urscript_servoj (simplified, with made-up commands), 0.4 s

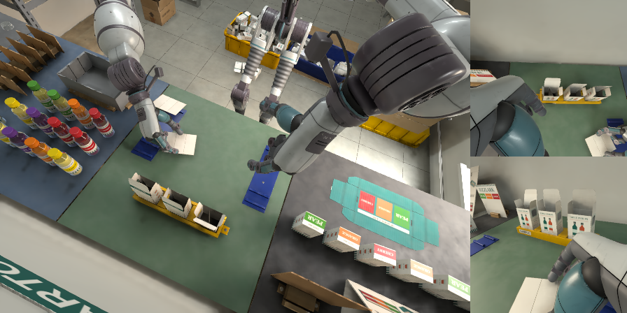R joints 84 52 -74 95 94 -33 20, 753 -119 31, -19 59 -79, 94 34 3, 39, tips 22 16 153, 21 95 155, 8 55 79. L joints 114 43 -71 83 95 -87 72, 807 147 337, -39 -57 -72, -78 -21 59, 70, tips 21 4 154, 21 -117 155, 9 -55 93. Torso joints 449. Base. Camera 1068 157 711, -46 -9 -88, -41 91 12
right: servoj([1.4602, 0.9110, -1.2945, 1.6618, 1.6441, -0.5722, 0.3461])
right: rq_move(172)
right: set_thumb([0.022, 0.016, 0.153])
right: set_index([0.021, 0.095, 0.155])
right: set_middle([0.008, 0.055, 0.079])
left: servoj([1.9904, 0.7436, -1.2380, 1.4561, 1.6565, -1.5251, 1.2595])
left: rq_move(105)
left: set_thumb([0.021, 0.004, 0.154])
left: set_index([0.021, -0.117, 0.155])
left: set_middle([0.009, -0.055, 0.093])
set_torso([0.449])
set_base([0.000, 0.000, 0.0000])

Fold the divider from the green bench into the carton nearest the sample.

right: servoj([1.5401, 0.9596, -1.2967, 1.7777, 1.5252, -0.5471, 0.5137])
right: rq_move(205)
right: set_thumb([0.022, 0.025, 0.152])
right: set_index([0.022, 0.085, 0.154])
left: servoj([1.9895, 0.7435, -1.2387, 1.4559, 1.6561, -1.5247, 1.2593])
left: rq_move(153)
left: set_thumb([0.021, -0.012, 0.153])
left: set_index([0.021, -0.100, 0.154])
left: set_middle([0.009, -0.054, 0.093])
set_base([0.000, 0.000, 0.0001])
